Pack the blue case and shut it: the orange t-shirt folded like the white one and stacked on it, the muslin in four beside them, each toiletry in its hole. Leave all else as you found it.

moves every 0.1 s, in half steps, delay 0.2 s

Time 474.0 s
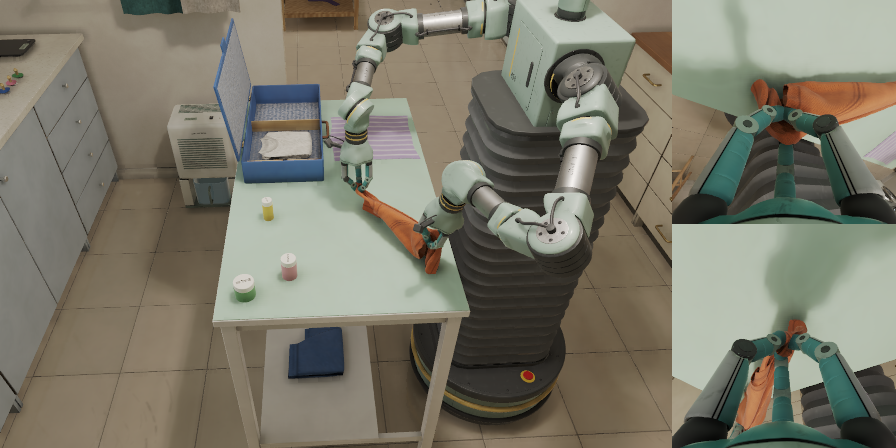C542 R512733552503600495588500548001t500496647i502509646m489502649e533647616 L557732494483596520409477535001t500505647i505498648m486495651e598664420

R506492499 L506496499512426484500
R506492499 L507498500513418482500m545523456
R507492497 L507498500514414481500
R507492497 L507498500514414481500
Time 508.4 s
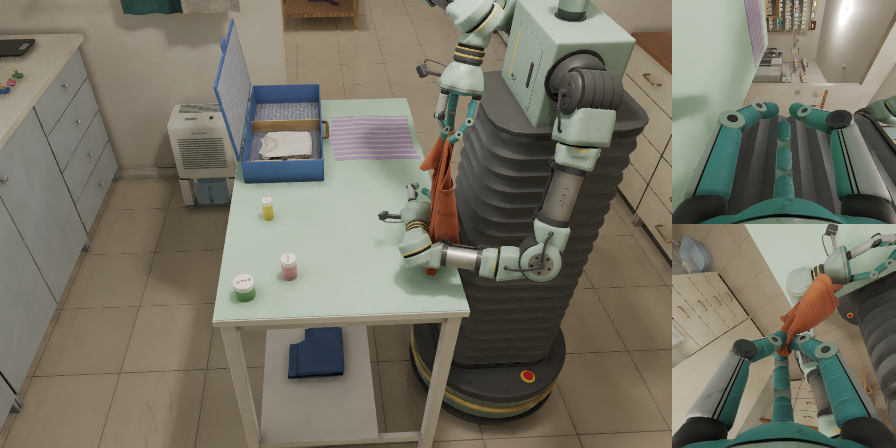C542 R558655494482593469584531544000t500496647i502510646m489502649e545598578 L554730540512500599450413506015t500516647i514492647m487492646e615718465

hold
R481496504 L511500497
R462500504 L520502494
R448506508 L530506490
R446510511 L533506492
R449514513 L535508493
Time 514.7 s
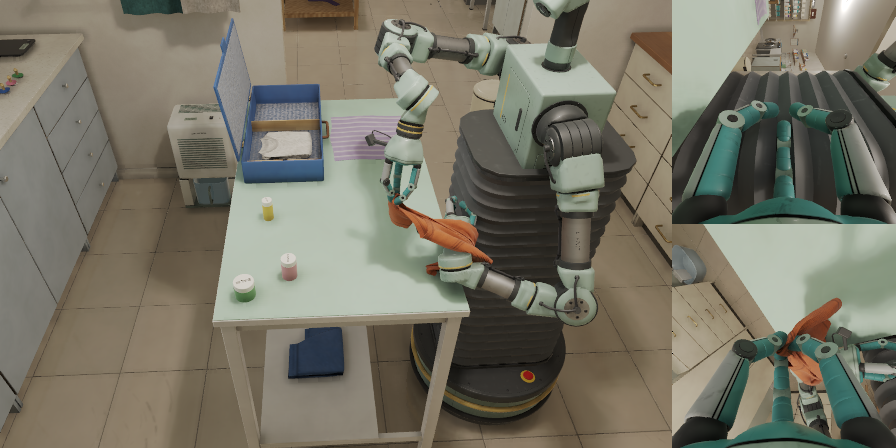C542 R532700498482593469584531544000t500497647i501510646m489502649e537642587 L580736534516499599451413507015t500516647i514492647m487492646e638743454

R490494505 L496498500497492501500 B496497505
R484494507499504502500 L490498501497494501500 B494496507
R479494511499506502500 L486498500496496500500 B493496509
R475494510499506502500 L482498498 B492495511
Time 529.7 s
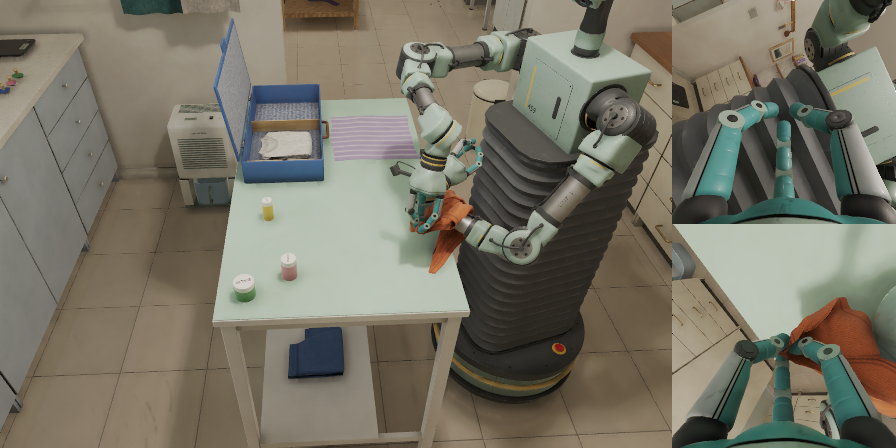C542 R548722498482593469585531544001t500500645i499513644m488504649e552657586 L594716575562476574472404492016t500516647i514492647m487492646e617737496

L449500532500462500500
L447502528500462500500
L445502527500464500500e515516526
L446502525500464500500
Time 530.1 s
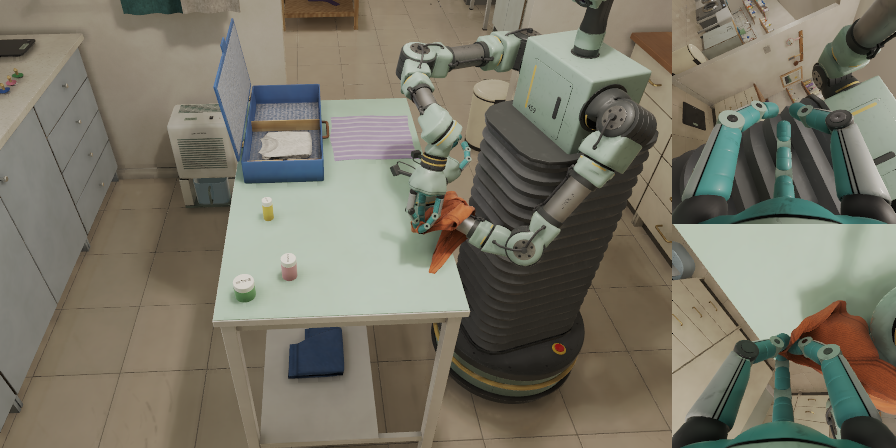C542 R549722498482593469585531544001t500500645i499513644m488504649e552657586 L585716581545476586475404486016t500516647i514492647m487492646e620740499

L445500524500464500500
L446500523498466499500
L450500520498468499500
L464500516500478500500
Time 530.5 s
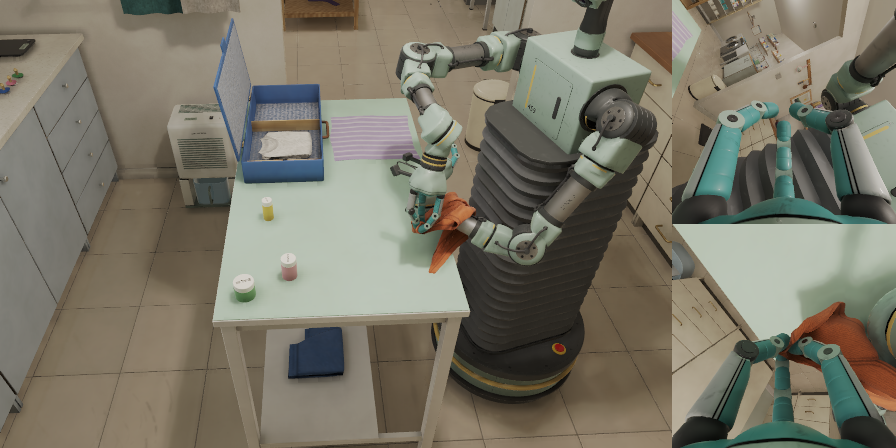C542 R549722498483593469585530544002t500500645i499513644m488504649e552657586 L575717585527476593478404482016t500516647i514492647m487492646e623742503

hold
L496498507
hold
hold
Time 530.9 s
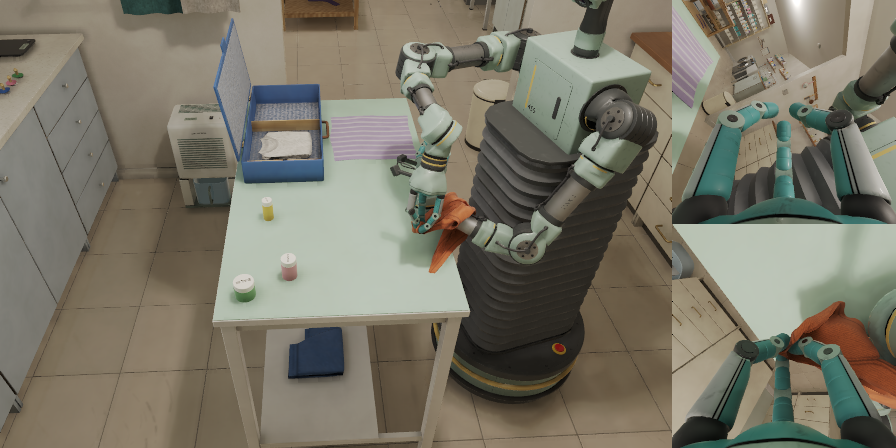C542 R549723498483594469585530544002t500500645i499513644m488504649e552657586 L569717587516476596480404479016t500516647i514492647m487492646e624744505

hold
hold
L503498507
L505498508
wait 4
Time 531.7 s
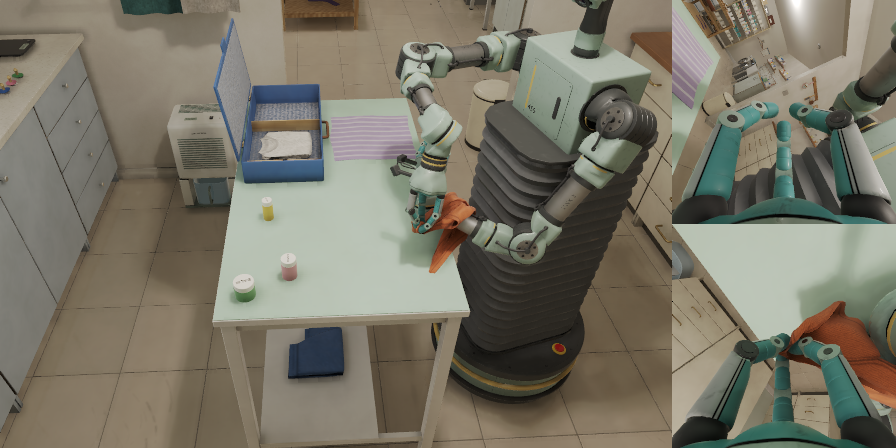C542 R549723498483594469585530544002t500500645i499514644m488504649e552657586 L569717587516476596480404479016t500516647i514492647m487492646e624744506

Le487488475
L504496505e479476451
L502496504e470462432
Le466456429
Le462450432
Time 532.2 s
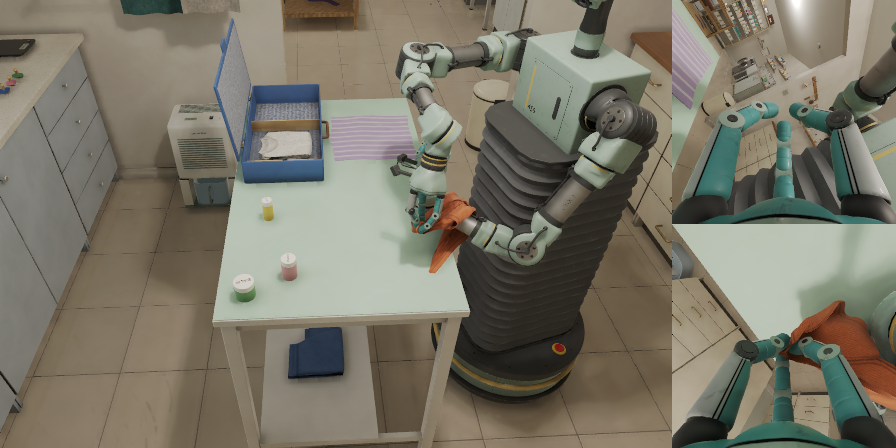C542 R549722499483593469585530544002t500500645i499513644m488504649e552657587 L569717587516476596480404479016t500516647i514492647m487492646e623743503

Le462448436
Le461444442
Le459442449
Le460440454
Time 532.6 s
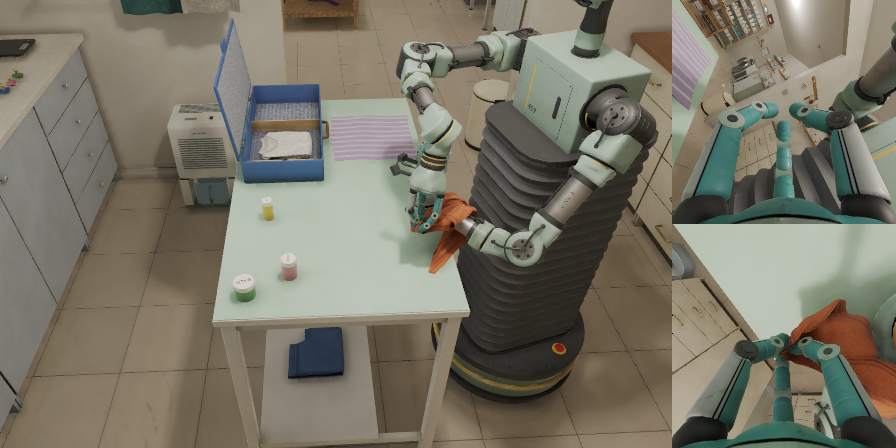C542 R548722499482593469585531543001t500500645i499513644m488504649e552657586 L569717588516475596480404479016t500516647i514492647m487492646e618735492

Le459440460
Le458438465
Le460442473
hold
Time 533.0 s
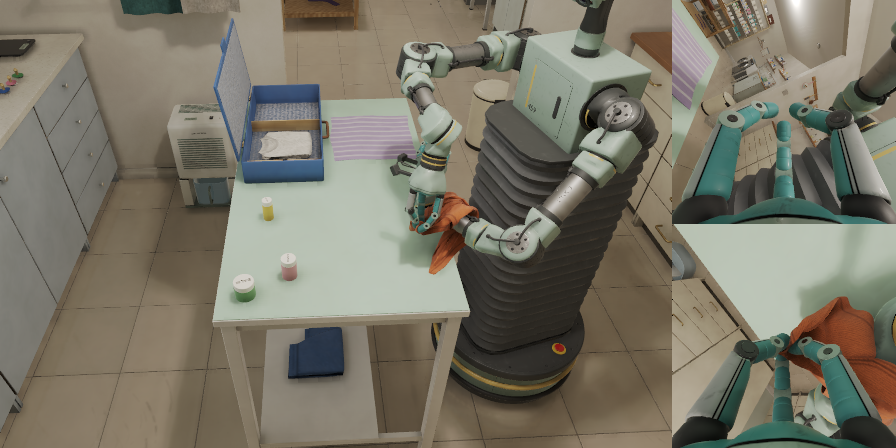C542 R548722498482593469585531543001t500500645i499513644m488504649e552657586 L569717588516476596480404479016t500516647i514492647m487492646e611726484

hold
hold
hold
hold
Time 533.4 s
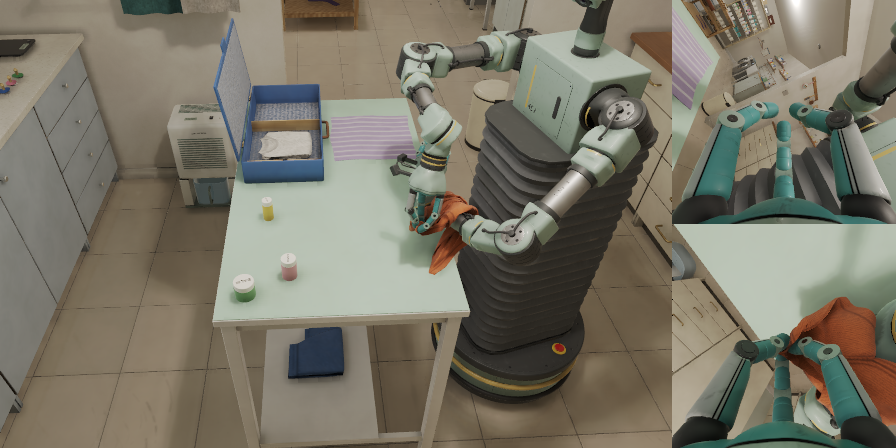C542 R548722498482593469585531543001t500500645i499513644m488504649e552657586 L569717587516476596480404479016t500516647i514492647m487492646e607719480

hold
hold
hold
hold
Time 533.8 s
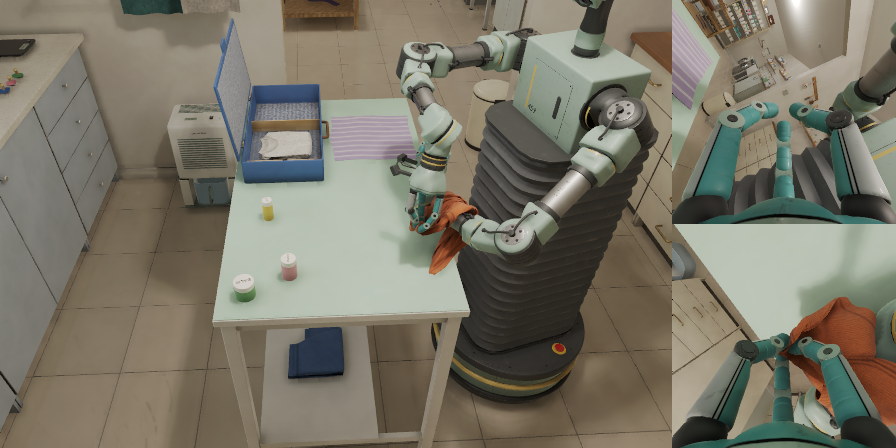C542 R548722498482593469585531543001t500500645i499513644m488504649e552657586 L569717587516476596480404479016t500516647i514492647m487492646e607719480

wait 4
R502498504 L511498509
R501500506 L518498516
L519498514
L514498511
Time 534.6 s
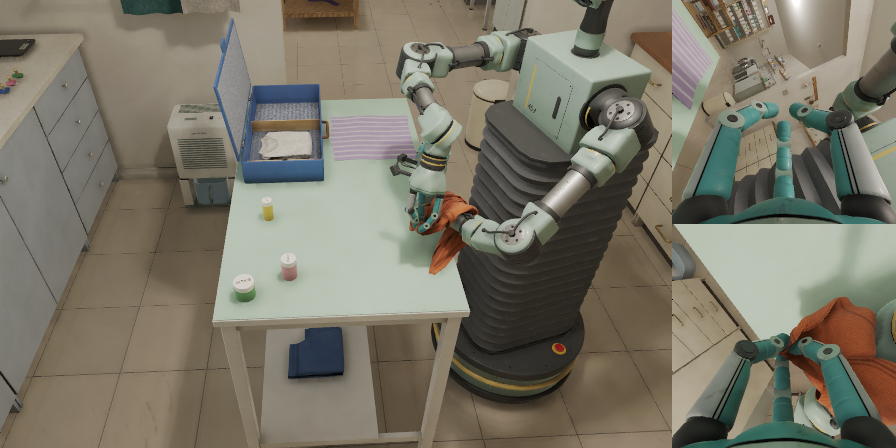C542 R548722498482593469585531543001t500500645i499513644m488504649e552657586 L569717587516476596480404479016t500516647i514492647m487492646e607719480

hold
hold
hold
hold
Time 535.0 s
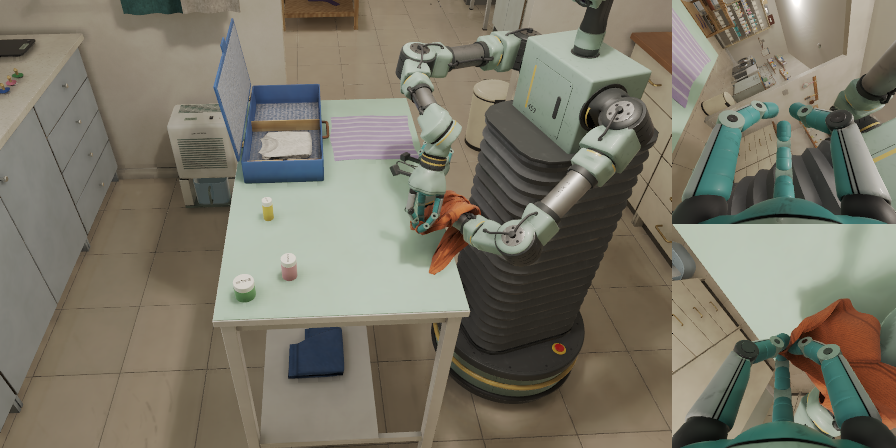C542 R548723499482593469585531543001t500500645i499513644m488504649e552657587 L571717589516476596480404479016t500516647i514492647m487492646e607720480

hold
L502498501
L500498500
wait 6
R501498506 L513498510
L518498516
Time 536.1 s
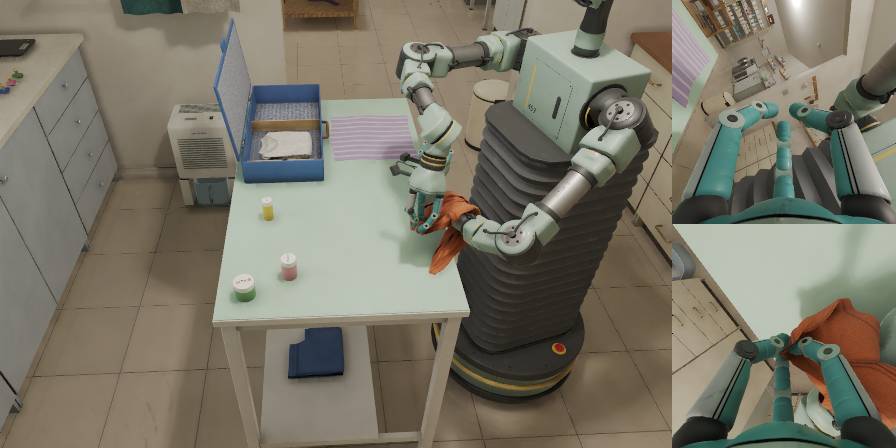C542 R548723499482593469585531543001t500500645i499513644m488504649e552657587 L571717589516476596480404479016t500516647i514492647m487492646e607720480

R501500506 L520498517
hold
R502498504 L507496507
hold
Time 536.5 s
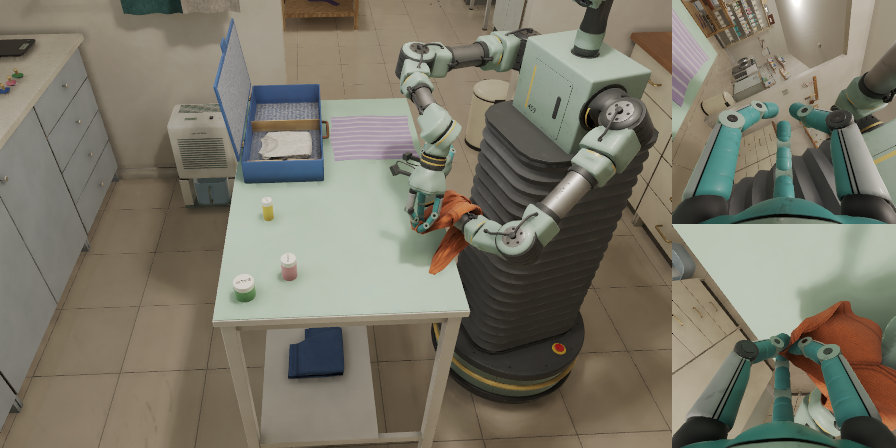C542 R548723499482593469585531543001t500500645i499513644m488504649e551657587 L573717590516476596480404479016t500516647i514492647m487492646e608721481

hold
hold
hold
hold
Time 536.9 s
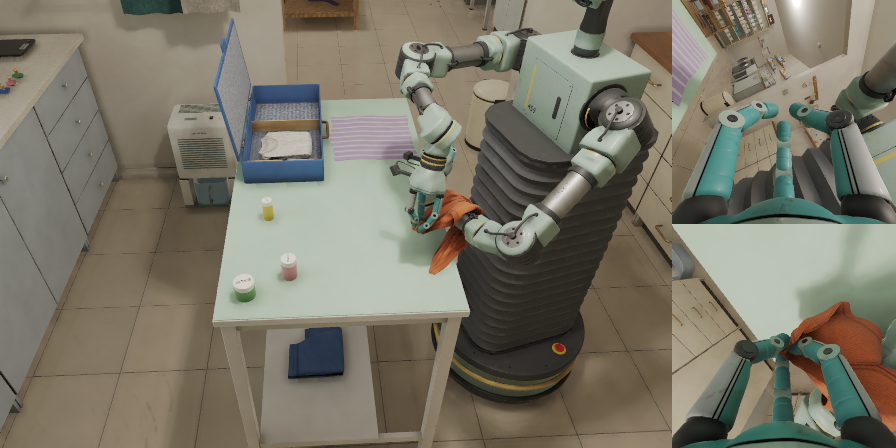C542 R549723499482593469585531543001t500500645i499513644m488504649e551657587 L573717591516476596480404479016t500516647i514492647m487492646e608721481

hold
R501498506 L511498509
R503498507 L518498516
R505498508 L520498517
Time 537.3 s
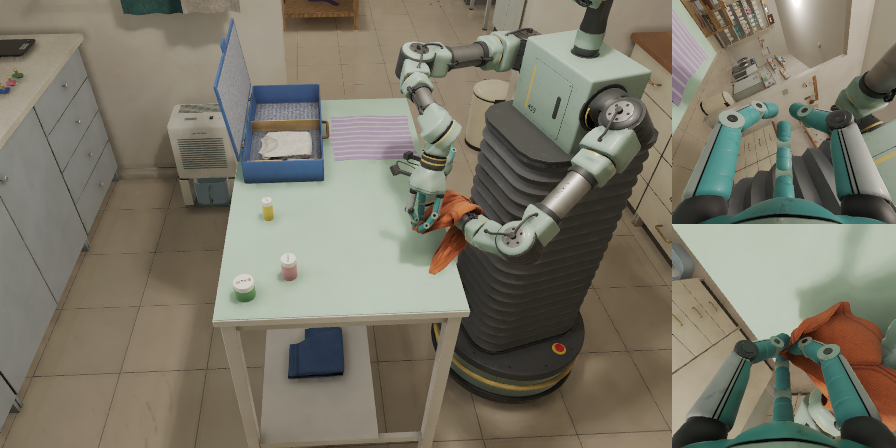C542 R549723499482593469585531543001t500500645i499513644m488504649e551657587 L573717591516476596480404479016t500516647i514492647m487492646e608721481

Le497498501
R501498503
hold
R499498502
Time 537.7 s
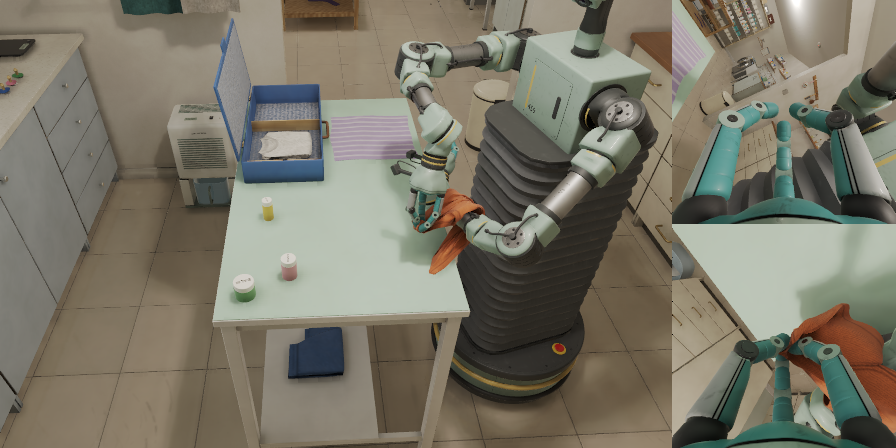C542 R549723500482593469585530544001t500500645i499513644m488504649e551657588 L576717592516476596480404479016t500516647i514492647m487492646e609722481

hold
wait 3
R503498507 L513498510
R506498509 L518498516
L520498517
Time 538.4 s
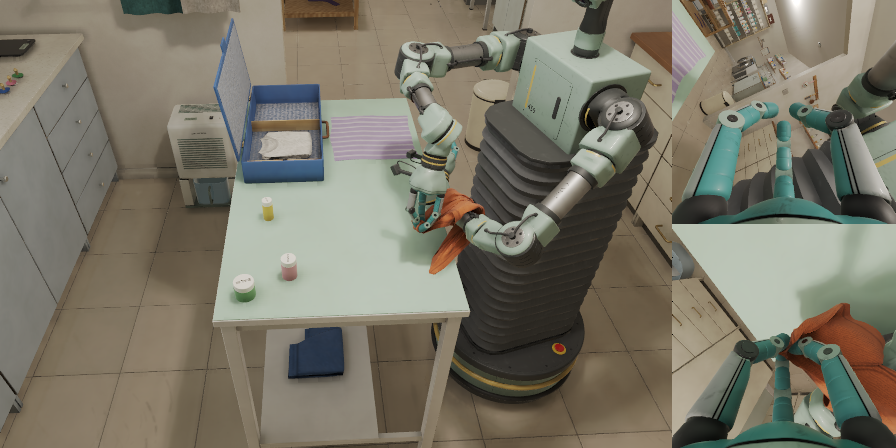C542 R549723500482593469585530544001t500500645i499513644m488504649e551657588 L576717593516476596480404479016t500516647i514492647m487492646e608721481

L514496511
hold
hold
hold
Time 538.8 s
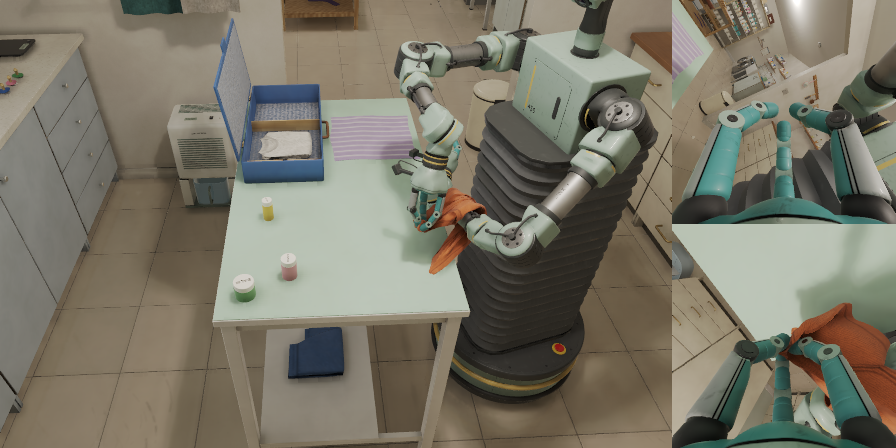C542 R550723501483593469585530544002t500500645i498513644m488504649e551657588 L578717594516476596480404479016t500516647i514492647m487492646e609722481

hold
hold
L504498505
hold
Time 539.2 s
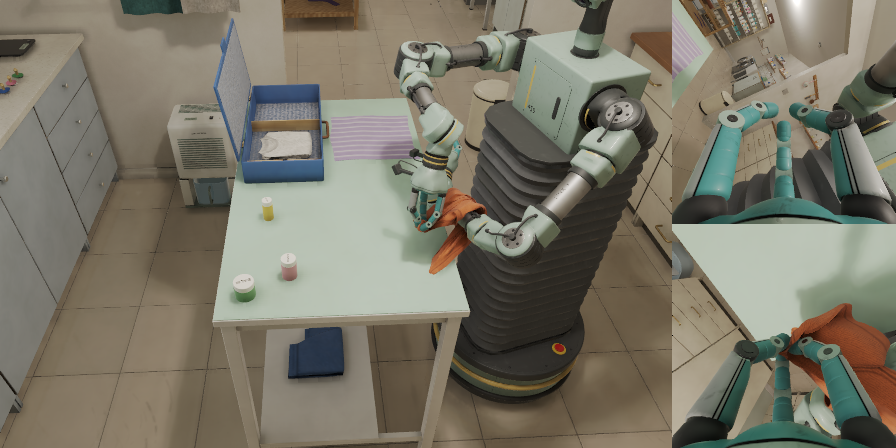C542 R550723501483593469585530544002t500500645i498513644m488504649e551657588 L578717594516476596480404479016t500516647i514492647m487492646e609722481

hold
L504496505
hold
hold
R505496508 L511496512
R509498512 L520498517
L520498517
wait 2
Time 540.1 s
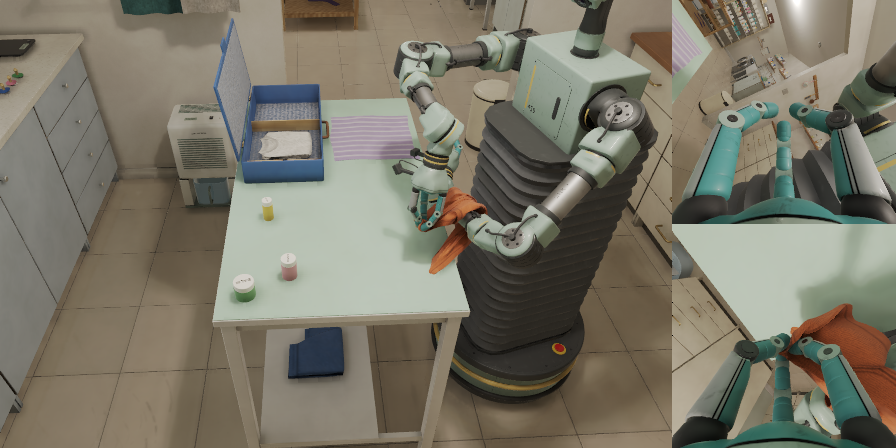C542 R551723501483593469585530544002t500500645i498513644m488504649e551657589 L579717595516476596480404479016t500516647i514492647m487492646e609722481

L506496506
R499496502
hold
hold
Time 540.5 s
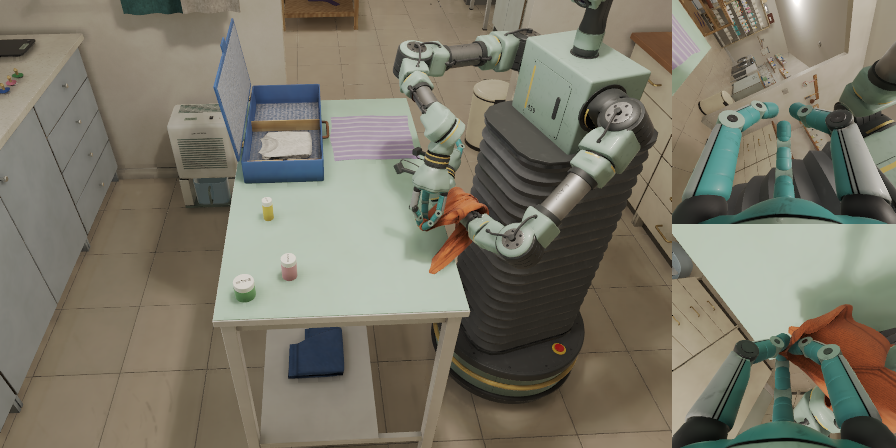C542 R551724502483594469585530544002t500500645i498513644m488504649e550657589 L580717596516476596480404479016t500516647i514492647m487492646e609723482

L504498505
hold
R502496504 L507498507
R506496509 L515498514
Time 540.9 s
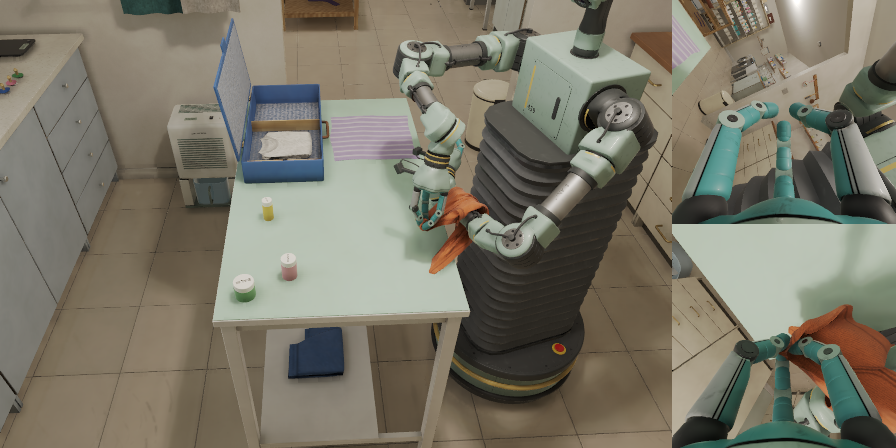C542 R551723502483594469585530544002t500500645i498513644m488504649e550657589 L581717596516476596480404479016t500516647i514492647m487492646e609723482

R510496511 L522496518
R508496510
R503496507
hold
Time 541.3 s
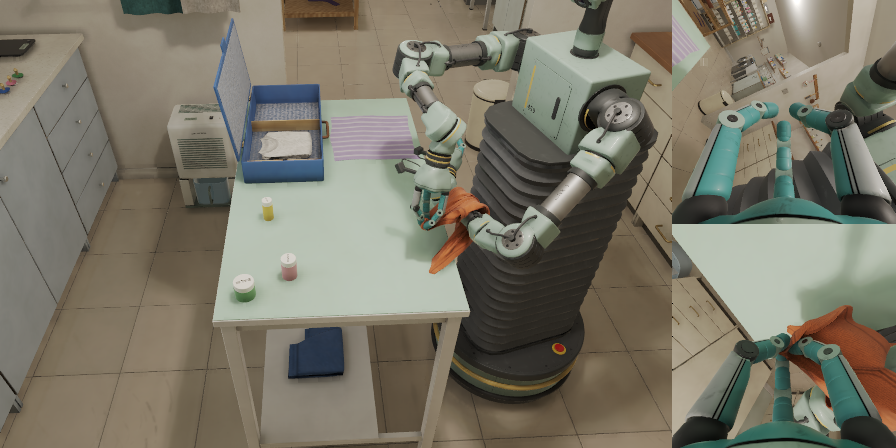C542 R553723503483594469585530544002t500500645i498513644m488504649e550656590 L582717597516476596480404479016t500516647i514492647m487492646e610724482

hold
hold
L504498505
hold
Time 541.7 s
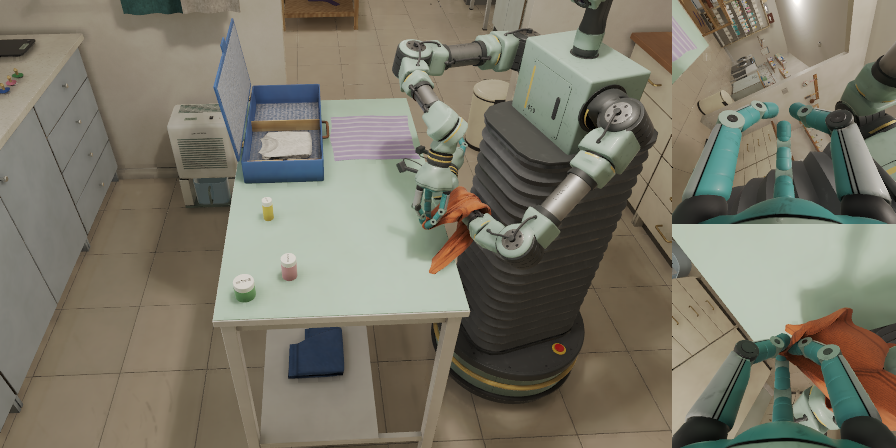C542 R553723503483594469585530544002t500500645i498514644m488504649e550656590 L583717598516476596480404479016t500516647i514492647m487492646e610724482

hold
hold
hold
hold
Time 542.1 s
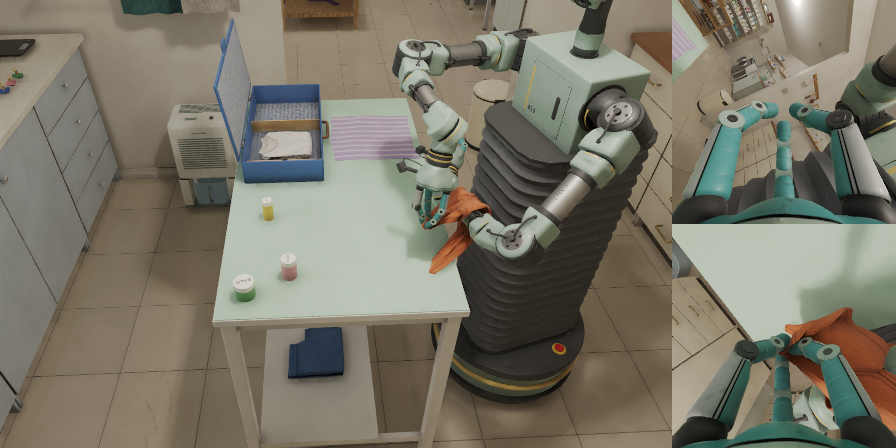C542 R553723504483594469585530544002t500500645i498514644m488504649e550656590 L583717598516476596480404479016t500516647i514492647m487492646e610724482

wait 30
R501496503 L506496506
R508496510 L514498511
R517494515 L522498518
R517494515 L520498517
L515496514
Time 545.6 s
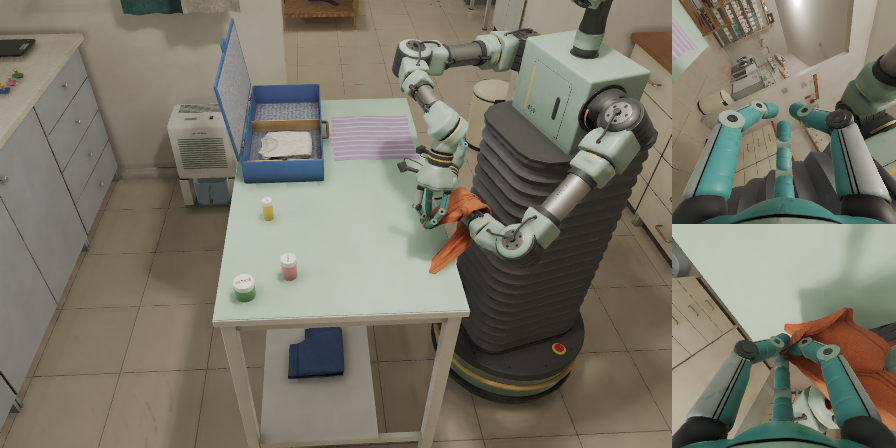C542 R554723504483594469585530544002t500500645i498514643m488504649e550656591 L583717598516476596480404479016t500516647i514492647m487492646e610724482

hold
hold
hold
hold
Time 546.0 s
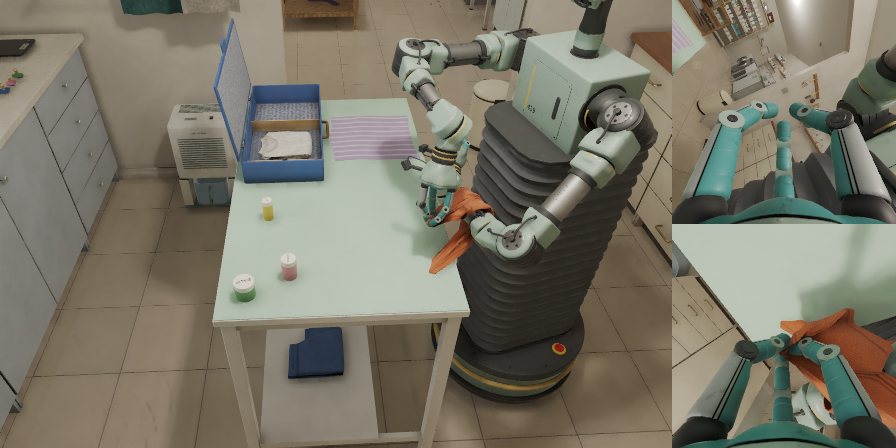C542 R556723505483594469585530544002t500500645i498514643m488504649e550656591 L585717600516476596480404479016t500516647i514492647m487492646e610725483

hold
hold
R506496509 L513498510
R517496515 L520498517
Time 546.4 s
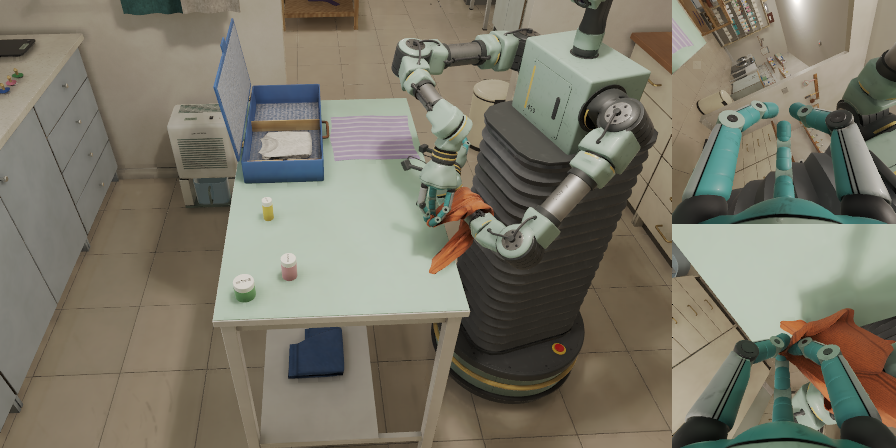C542 R556723505483594469585530544002t500500645i498514643m488504649e550656591 L585717600516476596480404479016t500516647i514492647m487492646e610725483

R517494515 L522498518
hold
hold
hold
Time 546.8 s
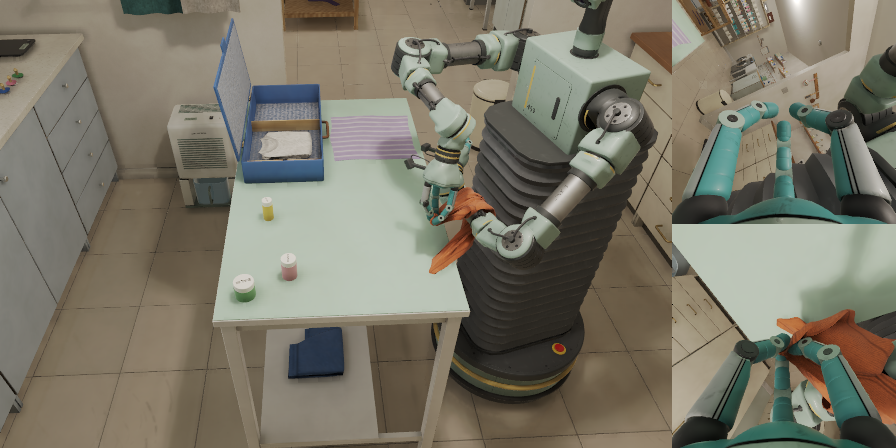C542 R559723507483594469585530544002t500500645i498514643m488504649e549655592 L587717601516476596480404479016t500516647i514492647m487492646e611726484

hold
hold
hold
R498496503 L506496506
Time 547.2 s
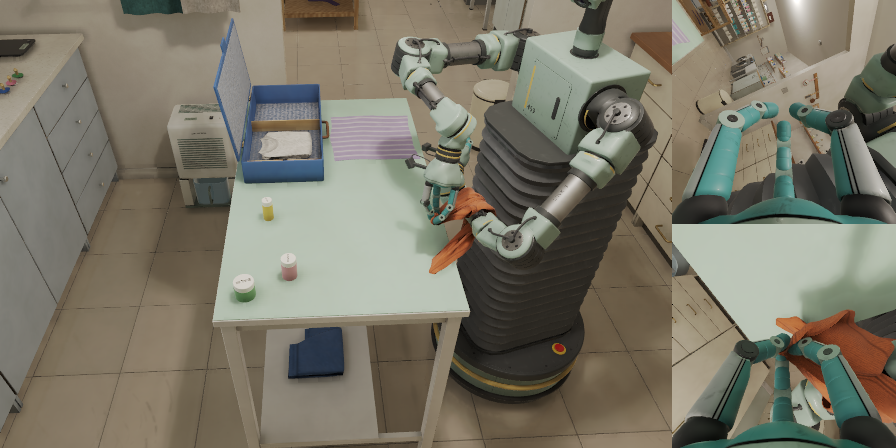C542 R559723507483594469585530544002t500500645i498514643m488504649e549655592 L588717602516476596480404479016t500516647i514492647m487492646e611726484

R506496509 L513496510
R517496515 L520496517
R517496515 L520498517
hold
hold
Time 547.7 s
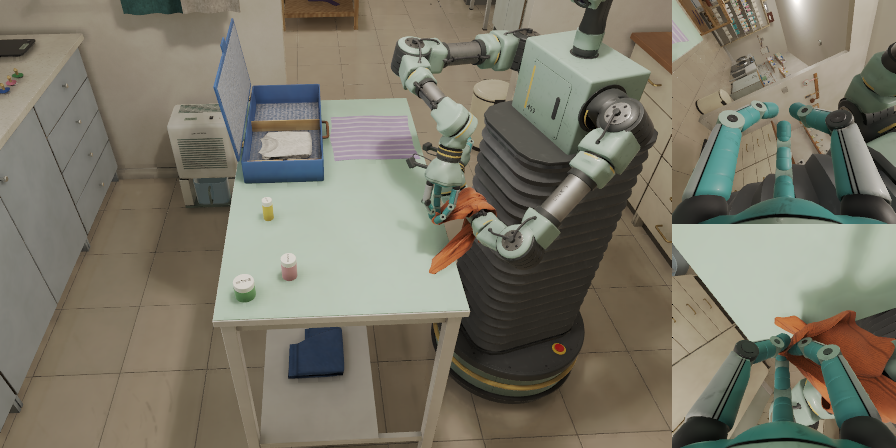C542 R560723508483594469585530544002t500500645i498513643m488504649e549655593 L589717602516476596480404479016t500516647i514492647m487492646e611726484

hold
hold
hold
hold
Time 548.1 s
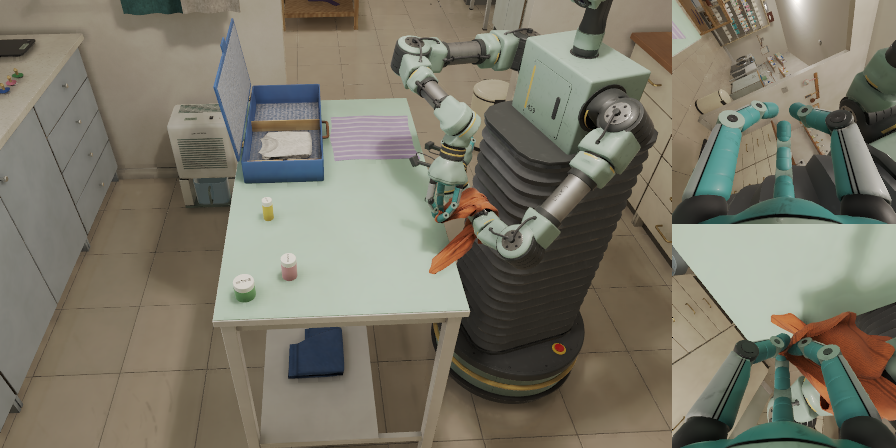C542 R562723509483594469585530544002t500500645i498513643m488504649e549655593 L590717603516476596480404479016t500516647i514492647m487492646e611727485

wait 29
R497490498 L496496500498498499500
R495482497 L484494495
R494476494 L475494491500496500500
R494474491 L470494488499494502500
R494474491 L466494486
R495472492 L461494483500494500500
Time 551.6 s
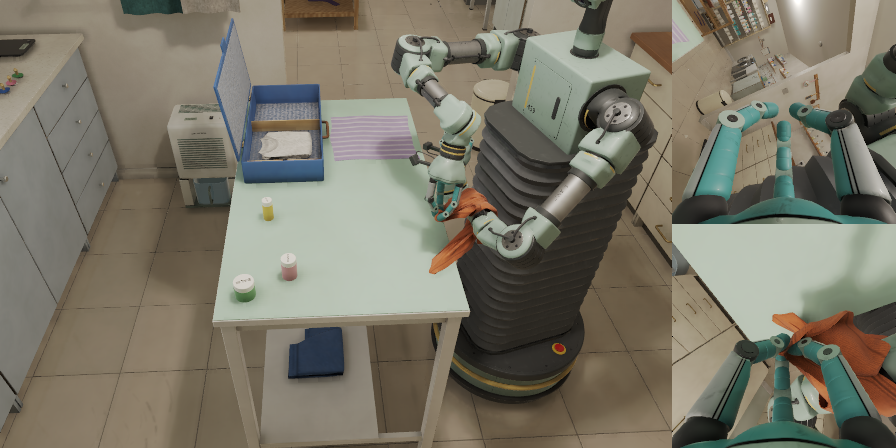C542 R561721509483594469585530544002t500500645i498513643m488503649e549654593 L588717603515476596480404479016t500516647i514492647m487492646e611726484

R495470492 L458494481500494500500e491484492
R495468492 L456494480500494500500
R495466492 L455494477500494500500
R497466493 L454494476500492500500
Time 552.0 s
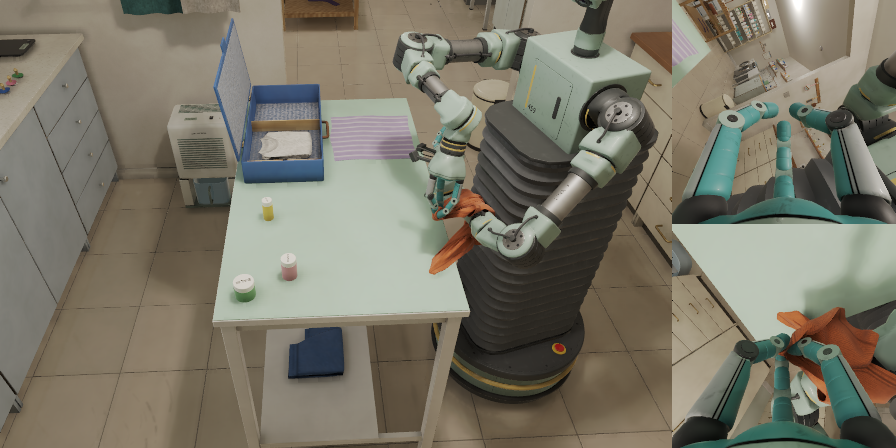C542 R561718507482593469585531544002t500500645i498513643m488503649e550652592 L582716600512476596481404478016t500516647i514492647m487492646e610725483

R497464493 L451494472500492500500
R500464493 L450494471500492500500
R500462493 L448494470500492500500
R501462494 L448496470498492499500
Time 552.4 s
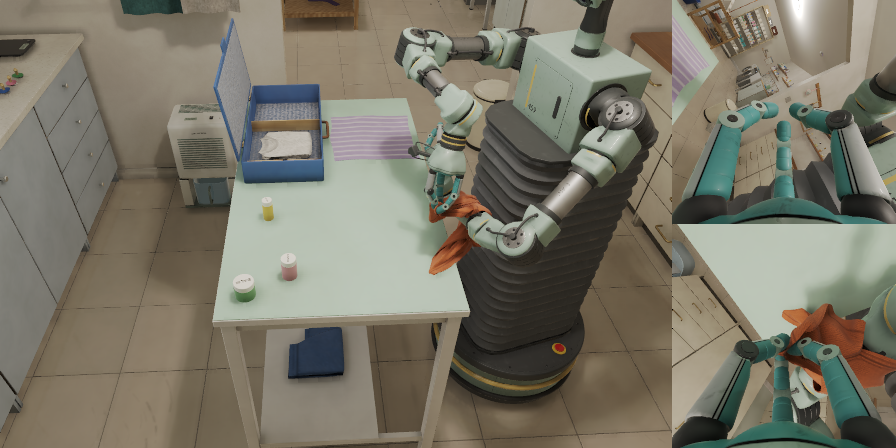C542 R560713506482593469585531543001t500500645i497513643m488503649e551649591 L574715596508476597482404477016t500516647i514492647m487492646e609723482

R499464494 L447494467498492499500
R500464496 L446496466498492499500
R499464497 L444496465498490496500
R499462497 L442498464498490492500
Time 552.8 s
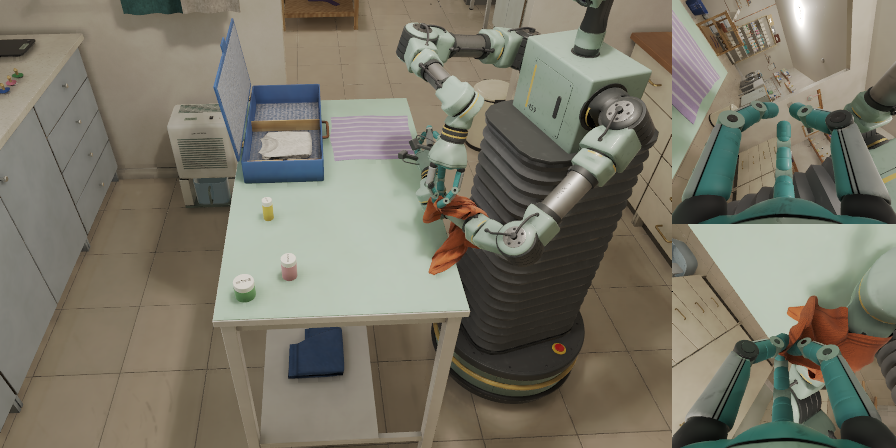C542 R559707504482593469585531543001t500500645i497513643m488502649e552645590 L565715591504476597482404477016t500516647i514492647m487492646e608721481

R499460497 L437500461497490486500e487478490
R501458498 L434502459497488486500e485476490
R501458498 L430502457495488485500
R501458498 L430502457495488485500
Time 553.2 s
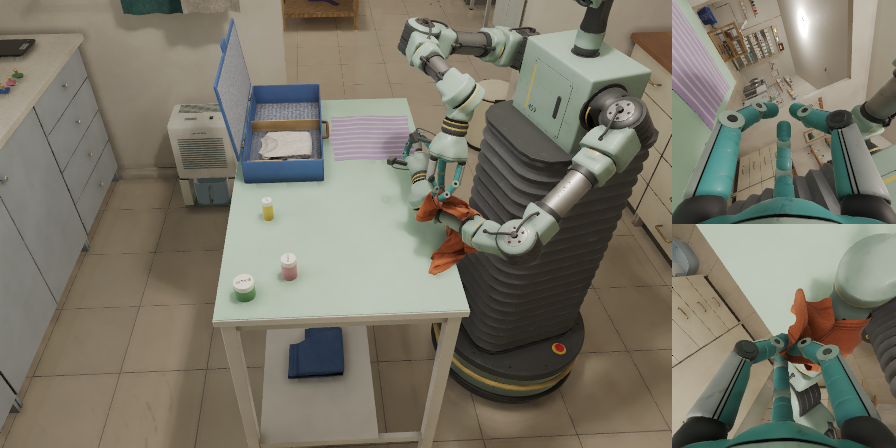C542 R559701504482593469585531543001t500500645i497513643m488502649e553642590 L555715585498477597480405477016t500516647i514492647m487492646e607718479

R500458500 L428502453496488483500
R502458501 L428504453496488483500
R502458501 L429504451496488483500
R502458501 L432504450495488485500
